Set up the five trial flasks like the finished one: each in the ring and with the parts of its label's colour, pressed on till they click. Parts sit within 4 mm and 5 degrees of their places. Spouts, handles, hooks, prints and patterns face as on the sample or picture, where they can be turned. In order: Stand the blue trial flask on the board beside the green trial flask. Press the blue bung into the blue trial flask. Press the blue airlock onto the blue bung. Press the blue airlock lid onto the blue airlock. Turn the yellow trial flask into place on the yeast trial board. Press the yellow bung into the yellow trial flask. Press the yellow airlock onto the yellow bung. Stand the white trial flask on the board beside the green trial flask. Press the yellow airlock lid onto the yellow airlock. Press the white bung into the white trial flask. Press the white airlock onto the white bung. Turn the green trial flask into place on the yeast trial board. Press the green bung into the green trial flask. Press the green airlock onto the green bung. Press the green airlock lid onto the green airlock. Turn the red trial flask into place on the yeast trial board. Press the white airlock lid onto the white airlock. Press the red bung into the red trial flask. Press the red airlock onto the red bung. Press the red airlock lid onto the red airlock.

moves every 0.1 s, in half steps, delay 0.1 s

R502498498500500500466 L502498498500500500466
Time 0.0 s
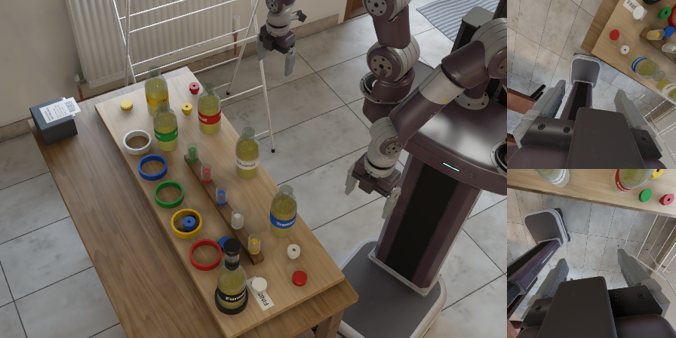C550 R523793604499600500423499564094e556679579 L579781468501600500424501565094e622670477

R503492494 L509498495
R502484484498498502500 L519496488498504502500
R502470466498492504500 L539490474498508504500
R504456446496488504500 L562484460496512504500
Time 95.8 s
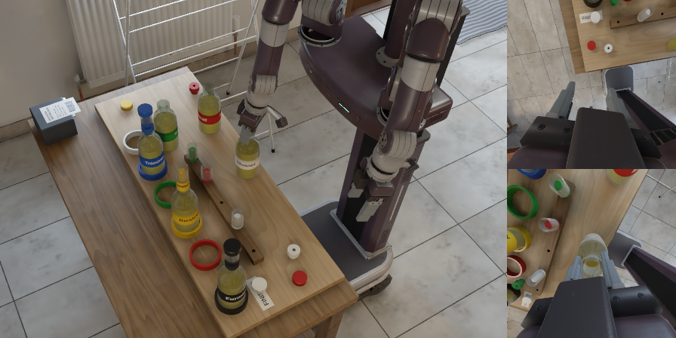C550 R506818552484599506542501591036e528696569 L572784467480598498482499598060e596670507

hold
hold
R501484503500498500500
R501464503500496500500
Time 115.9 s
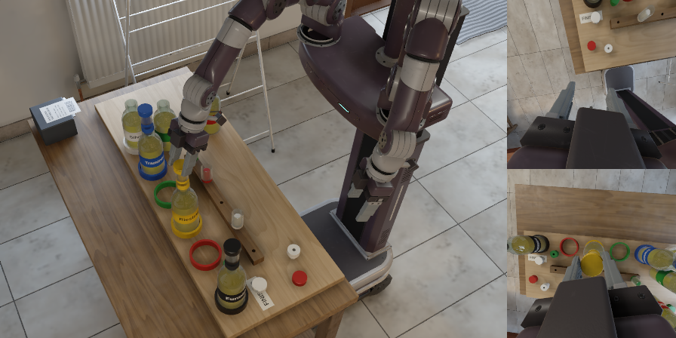C550 R463793498476594474428501569040e513702560 L572784467480598498482499598060e597670507

hold
hold
hold
hold
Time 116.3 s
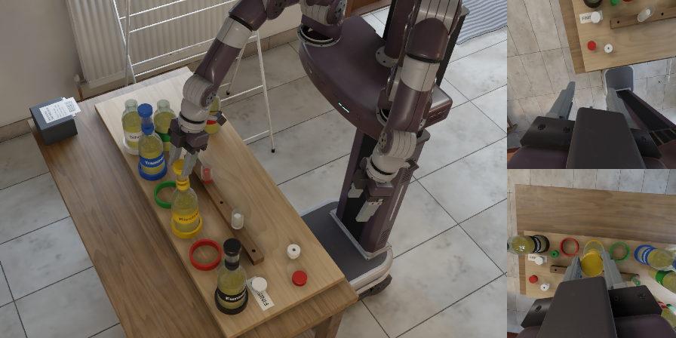C550 R463792498476594474428500569040e513702560 L572784467480598498482499598060e597670507

hold
hold
R502498504
R501504503
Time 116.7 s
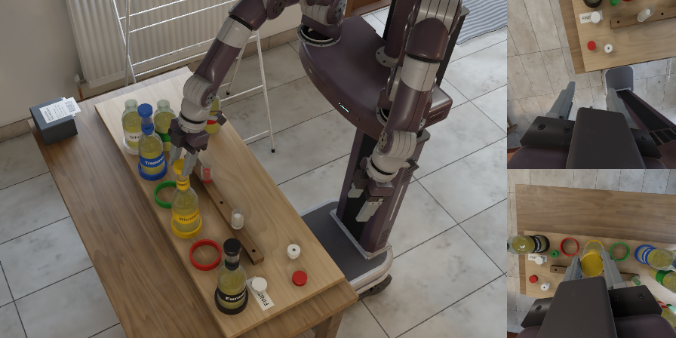C550 R463792498476594474428501569040e513702560 L572784467480598498482499598060e597670507

R501502503
R501498505500500500520
hold
hold
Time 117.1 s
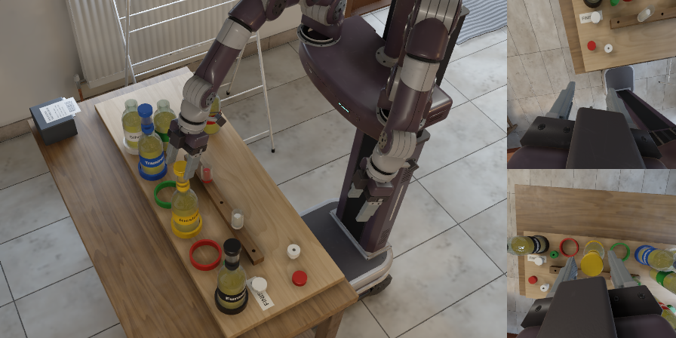C550 R463793498476594474428501569060e513703560 L572784467480598498482499598060e597670507

R501502503
hold
hold
hold
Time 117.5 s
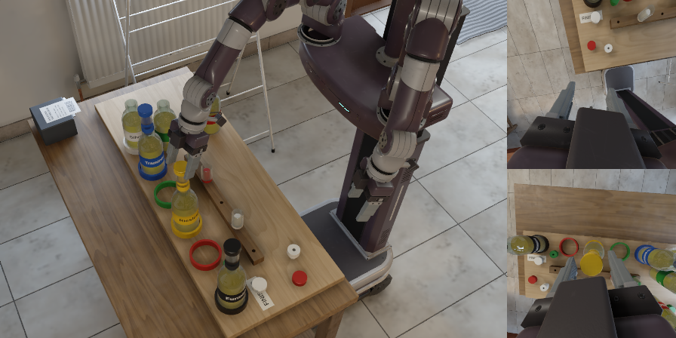C550 R463793498476594474428500569060e513703560 L572784467480598498482499598060e597671507

hold
R504488505
R509478508500498500500
R526468516500492500500
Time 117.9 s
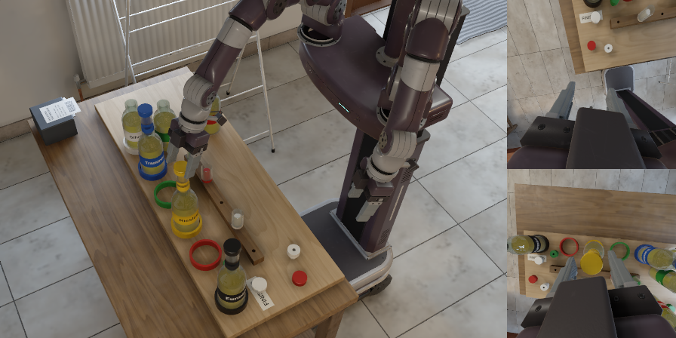C550 R463792498476594474428500569060e513703560 L572784467480598498482499598060e597670507

R541460525500488500500
R549458532500486500500
R549466532500486500500
R537480524500490500500
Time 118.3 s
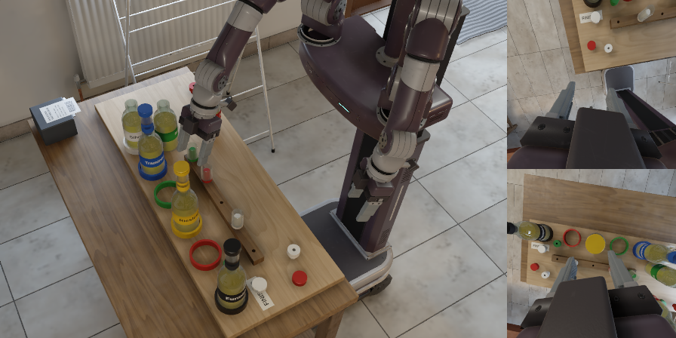C550 R472784503478593472422500562060e518693565 L572784467480598498482499598060e597670507

R523494516501494498500
R512500507501496498500
hold
hold
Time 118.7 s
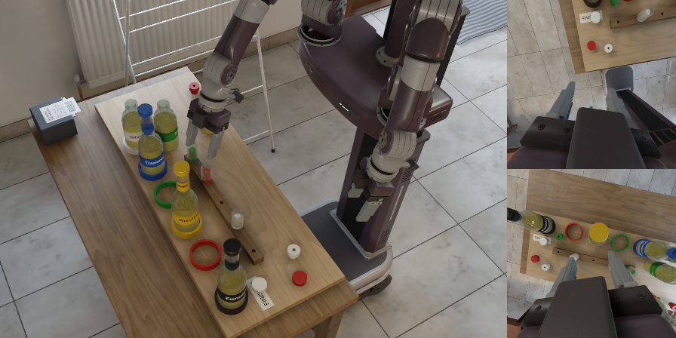C550 R476783506479594471419500559060e521689568 L572784467480598498482499598060e597671507

hold
B500501500
B500509500
B500522500
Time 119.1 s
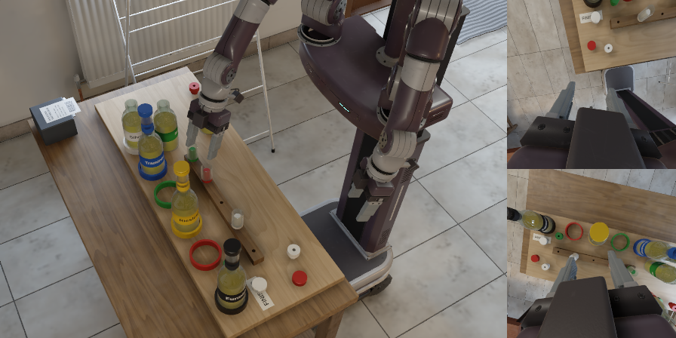C550 R476783506480594471419500559060e522689568 L572784467480598498482499598060e597671507

B500537500
B500547500
R509498489 B500551500
B500548501
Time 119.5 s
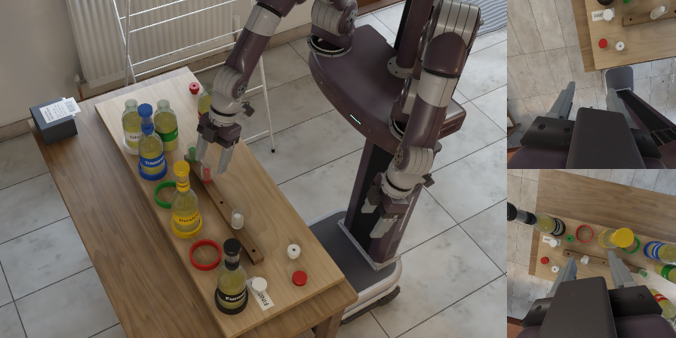C550 R485783491480594471419500559060e529689555 L581784453480598498482499598060e604671494

B500540501
B500526500
B500511500
hold
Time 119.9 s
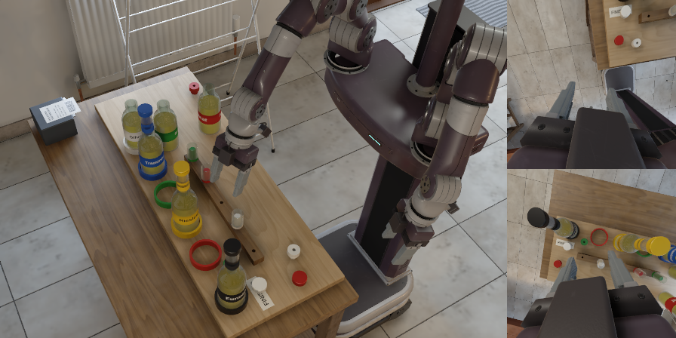C550 R493783477479594472419500559060e538689541 L590784439480598498482498598060e613670480

hold
hold
hold
hold
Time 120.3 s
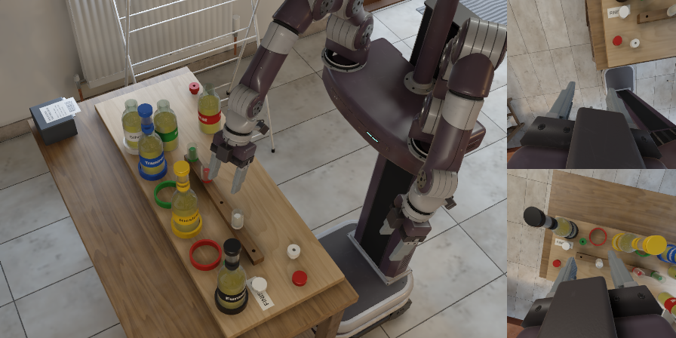C550 R492783479480594471419500559060e538689541 L588784441480598497482499598060e613670480

hold
hold
hold
R509504505500502500500
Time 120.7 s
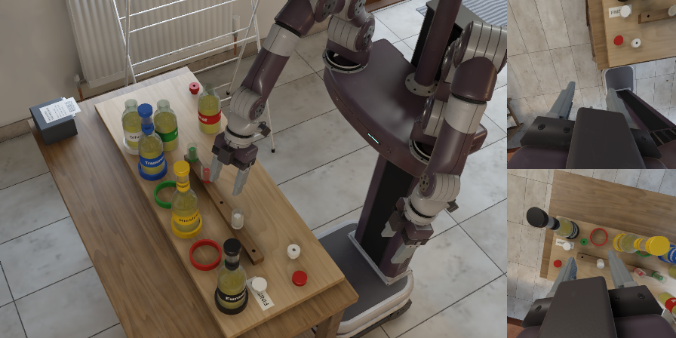C550 R493783478480594472419500559060e538689540 L589784440480598498482499598060e613671479

R521514501500506500500
R538534500501512498500
R551552501501518498500
R561566500501522498500
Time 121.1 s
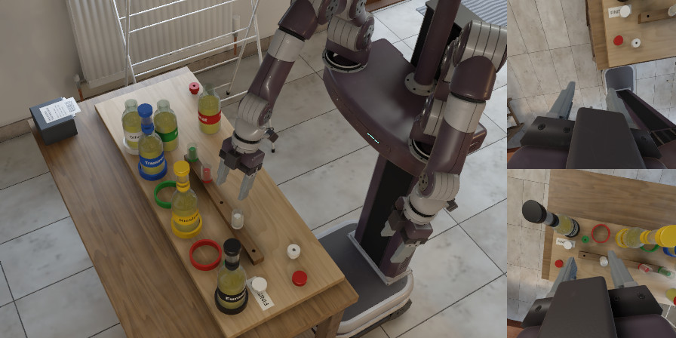C550 R498789478479594473423500564060e540690539 L589784440480598498482499598060e613671480

R564572502502524497500
R564574502502524497500
R566574500501524498500
R566576500501524498500
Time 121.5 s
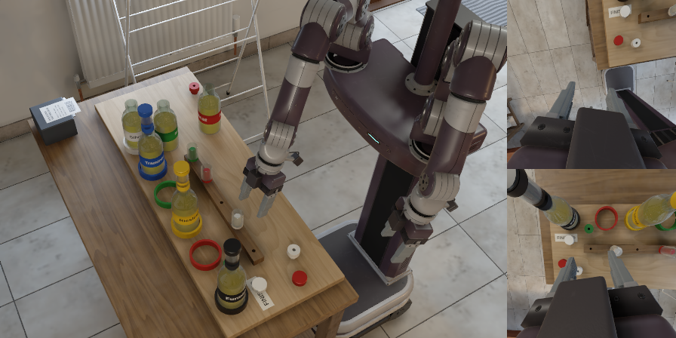C550 R512805477476595479435500576060e545696532 L589784440480598498482499598060e613671480

R563576501500524496500
R563576501500524496500
R563576501499524497500
R560576501499524497500
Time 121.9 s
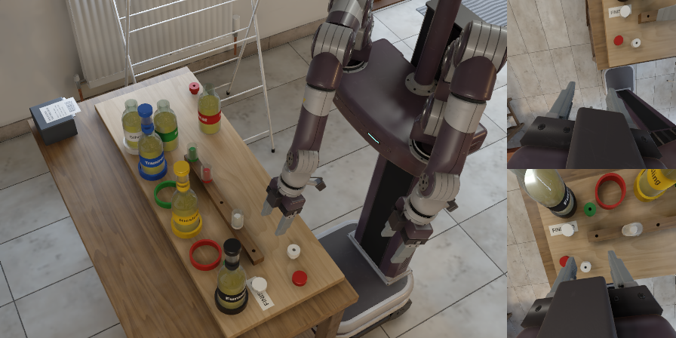C550 R526822477475596485450501587060e551709525 L589784440480598498482499598060e613671479

R559578503500524496500
R553574502499524497500
R542568500499522497500
R527550502499516497500
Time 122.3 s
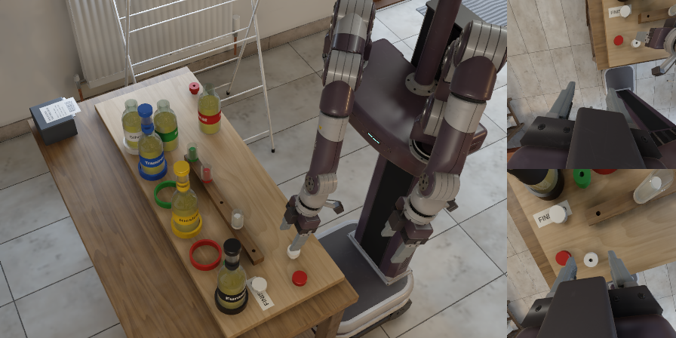C550 R538839477475596490467501594060e559723520 L589784440480598498482499598060e613670480

R512528503499508497500
R505512503498504499500
R502506504
R502500501
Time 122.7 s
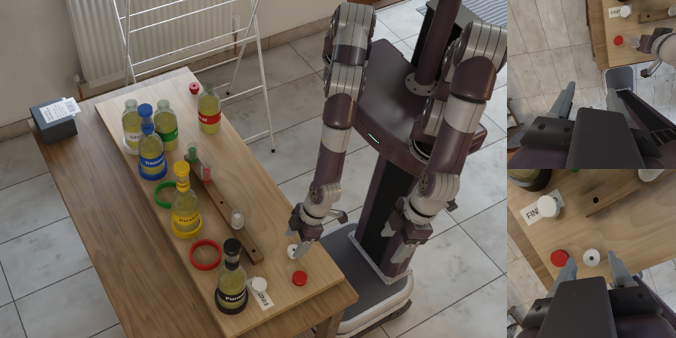C550 R541846477475597492473501596060e561731518 L589784440480598498482499598060e613670480

hold
hold
hold
hold
R499512502
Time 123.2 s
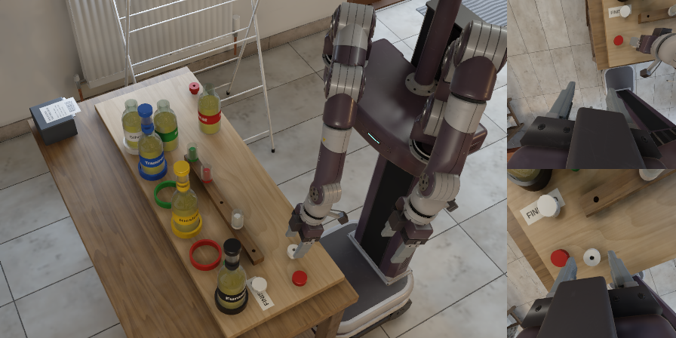C550 R541846477475596492473501596060e561731518 L589784440480598498482499598060e613671480

R498524499
R498528499
R497524501
R499514502
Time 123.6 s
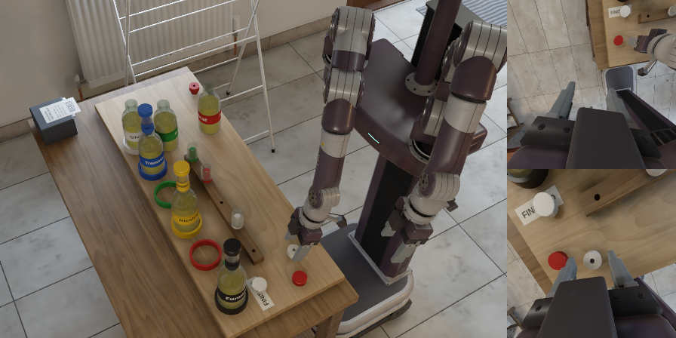C550 R541850476475597492473501596060e560735517 L589784440480598498482499598060e613670480

R502506501
hold
hold
R501498503500500500460
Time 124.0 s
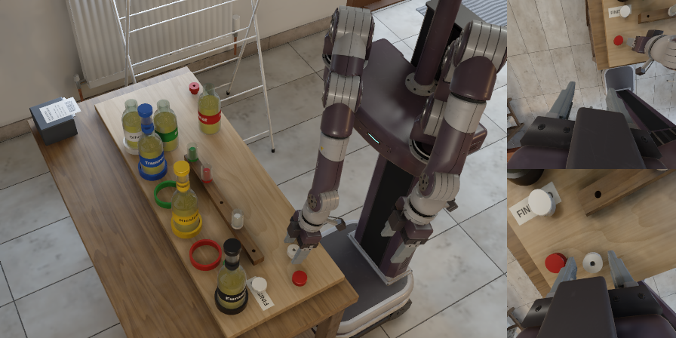C550 R540852476475596492473501596060e560737517 L589784440480598498482499598060e613670480

R501498503500500500460
R500498504500500500460
R501498503498500499465
hold
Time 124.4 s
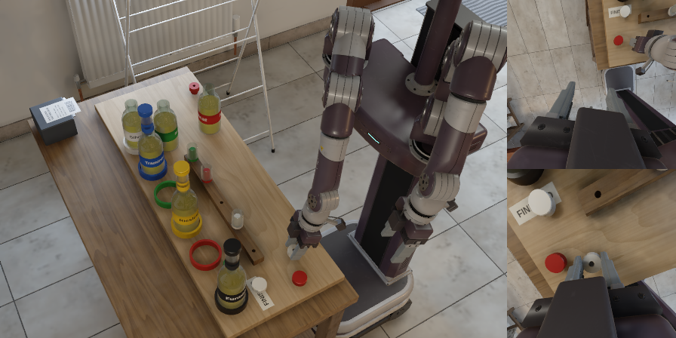C550 R540852476475597492473501596035e560737517 L589784440480598498482499598060e613671480

R501498503500500500500
hold
hold
R497488505
R492478514502500501500
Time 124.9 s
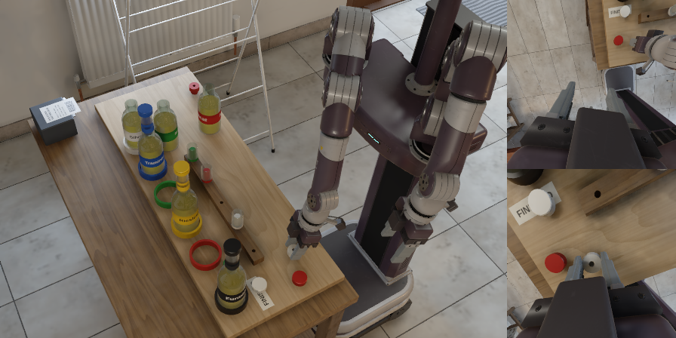C550 R540852476476597491473502596035e560737517 L589784440480598498482499598060e613670480

R477468535504502500500
R460462558508502502500
R448456574510504503500
R442456584511508502500
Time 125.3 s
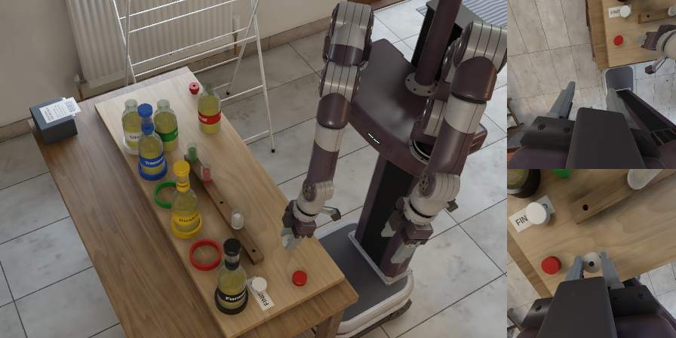C550 R535846483475597494473499596035e557730520 L589784440480598498482499598060e613670480

R437454588512510503500
R436456590512510503500
R438456586508510502500
R436456585503512502500
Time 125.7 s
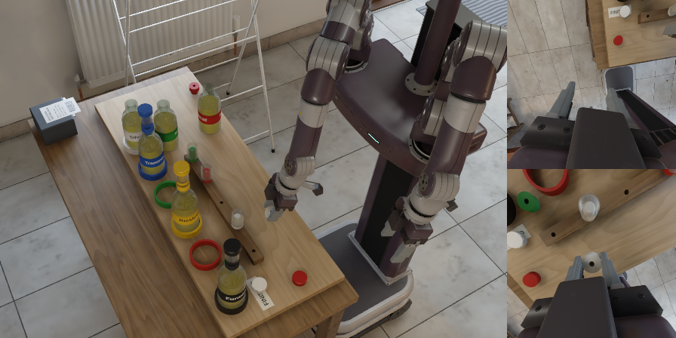C550 R522837500473596503479491597035e549719528 L589784440480598498482499598060e613671479

R435456584503514502500
R431456582502516501500
R431456580502516501500
R427454577502516501500
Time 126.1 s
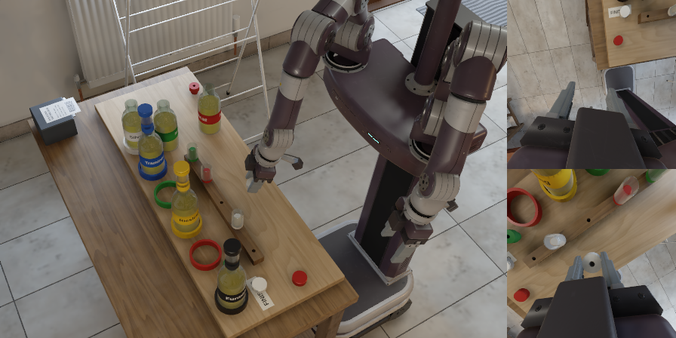C550 R508828518473596507489490599035e540710540 L589784440480598498482499598060e613671479

R427454575502516501500
R425456574502514501500
R421454572502512501500e456466541 Le500502500
R419454568502512501500
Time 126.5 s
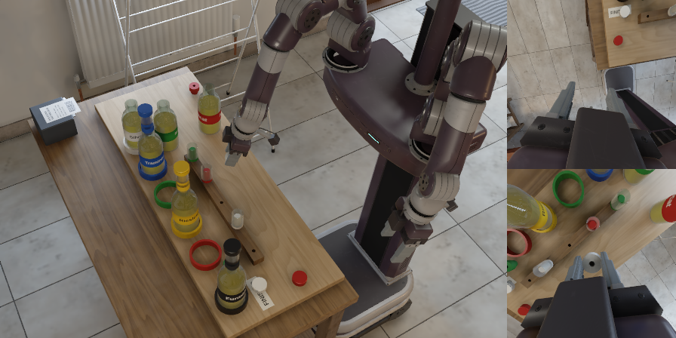C550 R491818534474596510499490599035e532702550 L589784440480598498482499598060e613671479

R417456564502510501500
R416456561501508503500
R417454560499506502500
R414454558497506501500
